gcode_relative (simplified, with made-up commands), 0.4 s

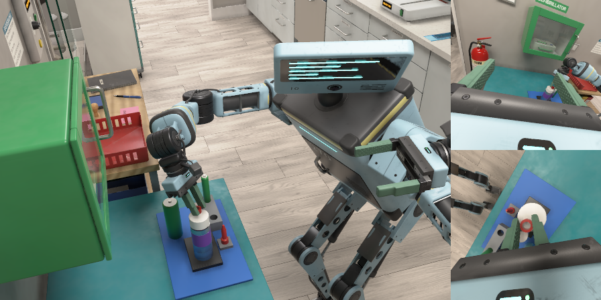R 575 -21 190, -19 34 -92, 87 48 0, 23. L 384 386 483, 90 -42 -7, -42 -91 4, 110. Base. Camera 961 872 1039, -39 -72 -57, -85 52 -7

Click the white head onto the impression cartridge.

T1 G91 G1 X-0.4 Y0.1 Z-14.3 A0.0 B0.0 C0.0 S14.9
